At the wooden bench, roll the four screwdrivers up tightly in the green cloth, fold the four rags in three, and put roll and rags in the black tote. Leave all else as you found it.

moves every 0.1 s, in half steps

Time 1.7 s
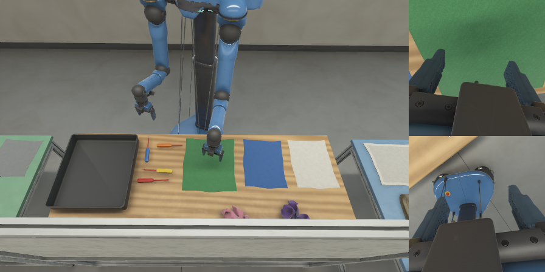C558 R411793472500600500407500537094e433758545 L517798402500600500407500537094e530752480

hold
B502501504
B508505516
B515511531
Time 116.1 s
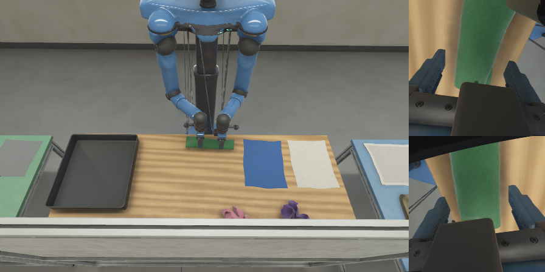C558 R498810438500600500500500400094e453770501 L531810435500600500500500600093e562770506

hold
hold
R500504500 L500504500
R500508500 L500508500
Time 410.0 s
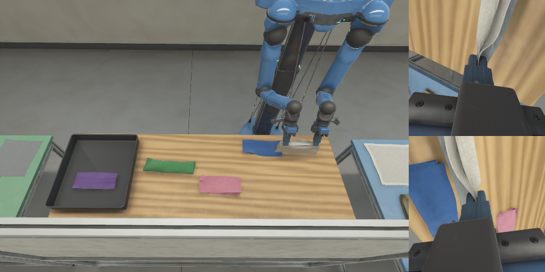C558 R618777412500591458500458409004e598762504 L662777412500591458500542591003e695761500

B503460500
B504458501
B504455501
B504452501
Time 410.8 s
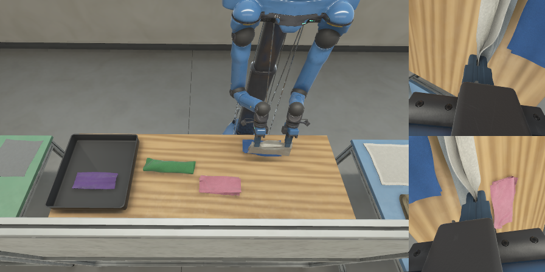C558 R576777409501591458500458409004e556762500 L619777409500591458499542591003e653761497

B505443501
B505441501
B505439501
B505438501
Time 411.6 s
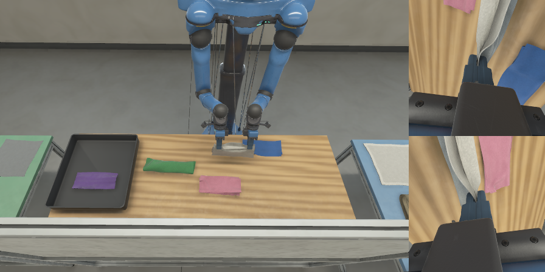C558 R522777405501591458501458409004e502762496 L565777405501591458499542591003e599761493

B506433501
B506433502
B506433501
B506432501
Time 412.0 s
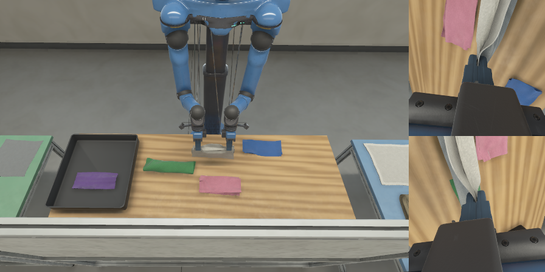C558 R492777402501591458501458409004e473762493 L535777402501591458499542591003e570761491

B506432501
B505433501
B505433501
B506433501
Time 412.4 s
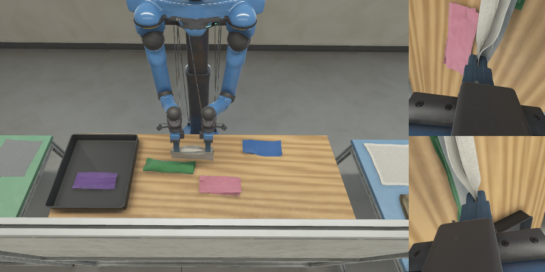C558 R463777400501591458501458409004e443762491 L506777400501591458498542591003e540761489

B506434501
B506435501
B506435501
B506436500
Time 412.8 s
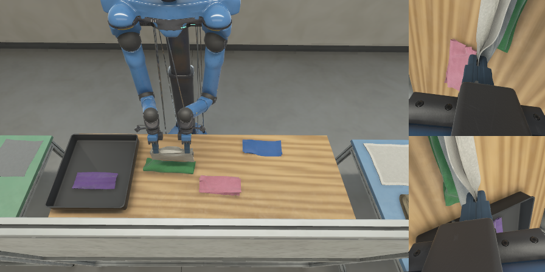C558 R434777397501591458502458409004e414762488 L477777397501591458498542591003e511761486

B505437500
B505439501
B505441501
B505442501
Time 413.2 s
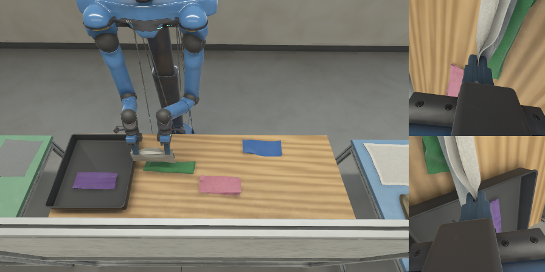C558 R407777395501591458502458409004e387762486 L451777395501591458498542591003e484761484

B505443501
B505445501
B505447501
B504450501
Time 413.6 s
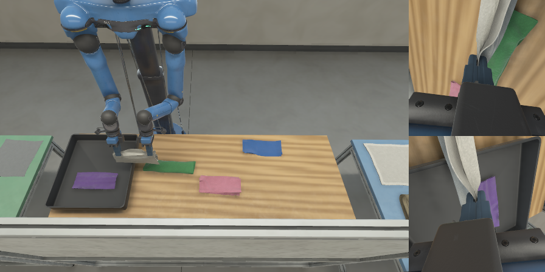C558 R384777392501591458502458409004e362762483 L427777393501591458498542591003e459761482

B504452500
B504454500
B504456501
B504459501
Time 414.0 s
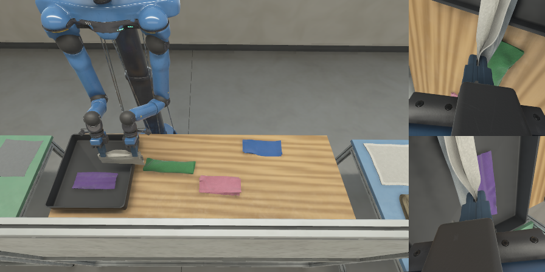C558 R364777390502591458502458409004e342762481 L407777391501591458497542591003e439761480

B503461500
B503464500
B503467501
B503470501
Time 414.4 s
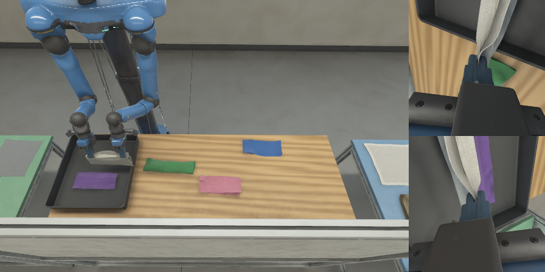C558 R348777389502591458502458409004e326762480 L392777390501591458497542591003e423761479

B502473500
B502476500
B502479500
B502481500
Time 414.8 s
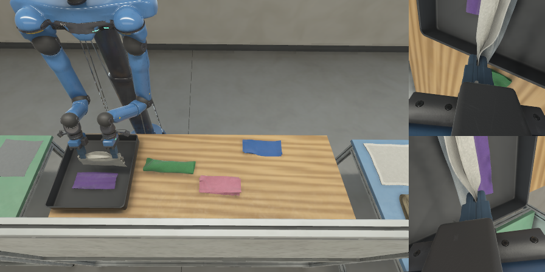C558 R338777388502591458502458409004e315762478 L382777389501591458497542591003e412761478

B501484500
B501488501
B501492501
B501494500
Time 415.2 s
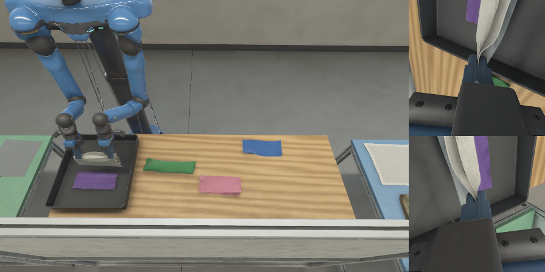C558 R333777387502591458502458409004e309762478 L377777388502591458497542591003e406761477

hold
hold
hold
hold
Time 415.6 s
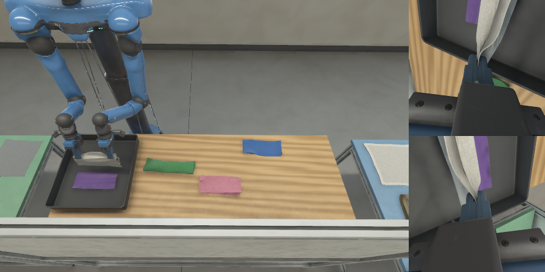C558 R333777387502591458502458409004e309762478 L377777388501591458497542591003e406761477

hold
hold
hold
R494508502502500500500 L494508500502500500500
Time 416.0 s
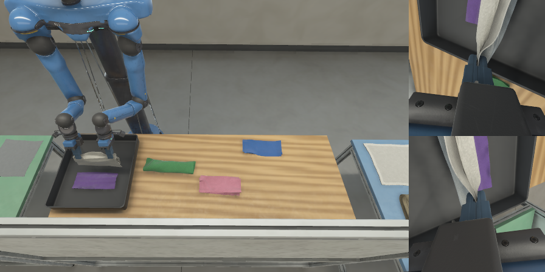C558 R333777387502591459502458409004e309762478 L376777388501591458497542591003e406761477

R484518502504500500500 L486518500504500500500
R472532502508502500500 L472532500510502500500
R462544504512502500500 L462544500514502500500
R460550504514502500500 L462548500514502500500
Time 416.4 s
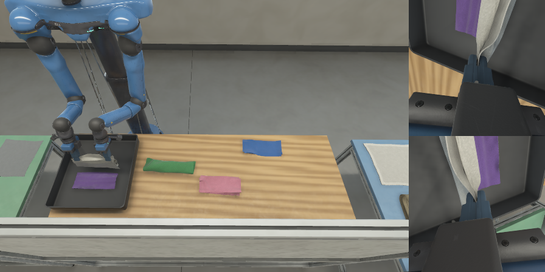C558 R327785388501594465502465406004e307762479 L370785388501594466498534594003e404761474

R466548502516502502500 L466548500514502500500
R476544500516502502500 L474544500514502500500
R484540500514502500500 L484542498514504502500
R492540498514502500500 L492540496514502502500
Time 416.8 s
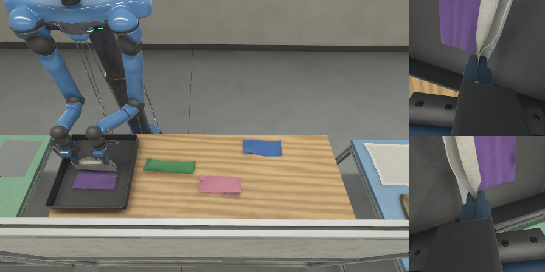C558 R322795388501597477500477403004e307762477 L365795388500597476500524597003e401760471

R498538494514502502500 L498538494516500500500
R498534488514500500500 L500534488516500500500
R498532482514500500500 L500532480514500500500
R500528478512500500500 L500530478512500500500
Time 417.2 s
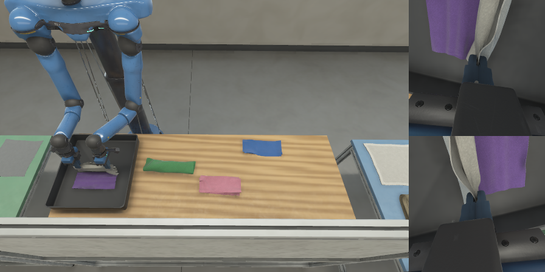C558 R322803385500599487500487401004e308760470 L365803384500599487500513599003e399758464

R500524478510500500500 L500526478510500500500
R500522476510500500500 L500522476510500500500
R500522476510500500500 L500520476510500500500
R500520474508500500500 L500520474508500500500
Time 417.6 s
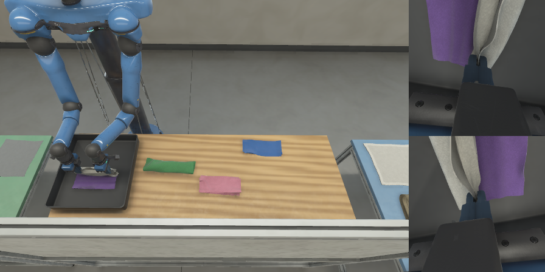C558 R322808379500600495500495400004e309758462 L365808379500600495500505600003e397754456

R498518472508500500500 L500518472508500500500
R498516474508500500500 L502516474508500500500
R500514476508500500500 L500514476508500500500
R500514476506500500500 L500514476
